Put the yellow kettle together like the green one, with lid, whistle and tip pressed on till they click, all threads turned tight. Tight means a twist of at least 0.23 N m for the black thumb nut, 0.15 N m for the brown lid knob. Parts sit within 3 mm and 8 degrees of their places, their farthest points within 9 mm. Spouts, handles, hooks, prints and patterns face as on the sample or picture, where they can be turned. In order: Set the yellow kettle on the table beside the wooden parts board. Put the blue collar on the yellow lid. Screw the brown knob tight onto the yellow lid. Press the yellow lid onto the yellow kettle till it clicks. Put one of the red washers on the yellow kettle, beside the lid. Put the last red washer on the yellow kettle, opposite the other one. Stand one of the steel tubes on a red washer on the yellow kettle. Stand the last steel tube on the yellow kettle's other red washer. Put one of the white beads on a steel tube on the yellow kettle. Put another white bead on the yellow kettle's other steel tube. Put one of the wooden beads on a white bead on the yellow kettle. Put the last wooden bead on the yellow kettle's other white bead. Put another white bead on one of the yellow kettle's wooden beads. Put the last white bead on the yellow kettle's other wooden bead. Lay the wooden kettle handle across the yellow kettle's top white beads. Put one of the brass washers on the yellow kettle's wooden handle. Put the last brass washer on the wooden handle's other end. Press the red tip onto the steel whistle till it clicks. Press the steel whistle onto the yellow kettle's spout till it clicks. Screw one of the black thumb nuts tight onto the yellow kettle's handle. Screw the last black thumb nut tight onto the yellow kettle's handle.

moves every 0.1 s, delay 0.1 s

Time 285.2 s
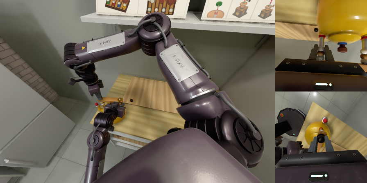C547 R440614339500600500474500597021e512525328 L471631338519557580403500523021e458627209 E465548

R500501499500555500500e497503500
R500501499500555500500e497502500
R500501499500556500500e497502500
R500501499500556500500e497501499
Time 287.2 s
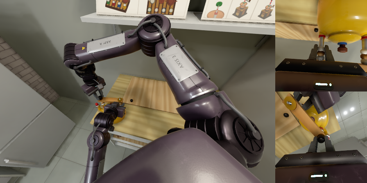C547 R440614339500600500424500435021e512527329 L471631338519557580403500523021e458628208 E465548

R500501499500512500500
hold
hold
hold
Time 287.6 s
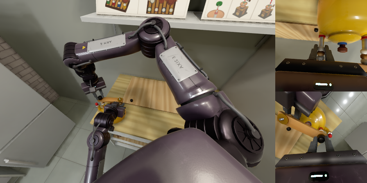C547 R440614339500600500413500451030e512527329 L471631338519557580403500523021e458627209 E465548

hold
hold
hold
R501498498500477500500
R501498498500455500500
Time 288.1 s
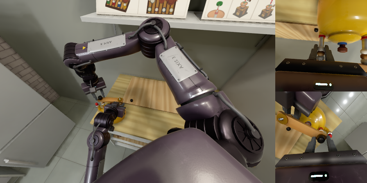C548 R440614339500600500421500439033e512527329 L472631338519557580403500524021e459627208 E465548

R500498499500447500500e495487492
R500499499500447500500
R500499499500447500500
R501499499500446500500e496488491
